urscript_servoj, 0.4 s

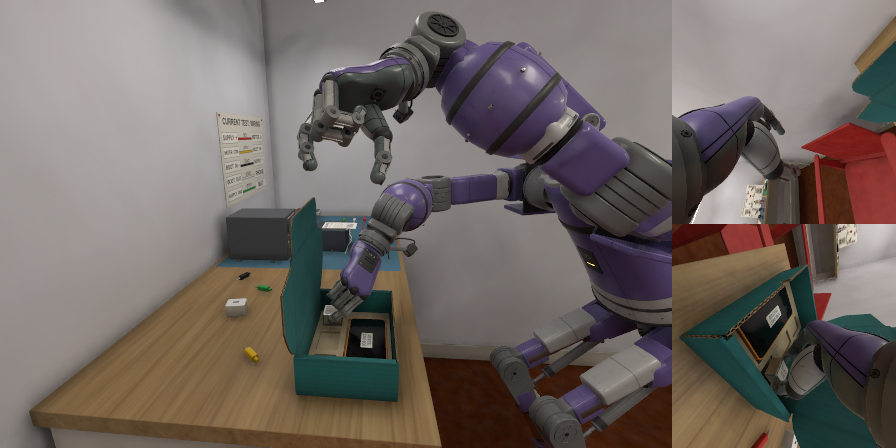R joints 126 -7 -87 55 62 -50 -26, 694 179 47, 61 -19 -77, 16 98 -12, 17, tips 14 25 124, 15 69 125, 6 45 63, -10 43 56. L joints 143 41 -64 67 31 -92 5, 687 420 344, 10 64 -76, -97 -12 -22, 37, tips 15 -11 124, 15 -82 125, 6 -44 74, -10 -40 66. Torso joints 222. Base. Camera 711 773 375, -4 -97 -25, -100 4 -2
servoj([2.1917, -0.1158, -1.5182, 0.9663, 1.0851, -0.8673, -0.4557]) # right
rq_move(210) # right
set_thumb([0.014, 0.025, 0.124]) # right
set_index([0.015, 0.069, 0.125]) # right
set_middle([0.006, 0.045, 0.063]) # right
set_ring([-0.010, 0.043, 0.056]) # right
servoj([2.4967, 0.7085, -1.1090, 1.1672, 0.5389, -1.6099, 0.0812]) # left
rq_move(157) # left
set_thumb([0.015, -0.011, 0.124]) # left
set_index([0.015, -0.082, 0.125]) # left
set_middle([0.006, -0.044, 0.074]) # left
set_ring([-0.010, -0.040, 0.066]) # left
set_torso([0.222])
set_base([0.000, 0.000, 0.0000])

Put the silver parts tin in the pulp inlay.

servoj([2.1764, -0.1086, -1.5145, 0.9690, 1.0902, -0.8486, -0.4772]) # right
rq_move(250) # right
set_thumb([0.016, 0.038, 0.121]) # right
set_index([0.017, 0.056, 0.122]) # right
set_index([0.015, -0.083, 0.125]) # left
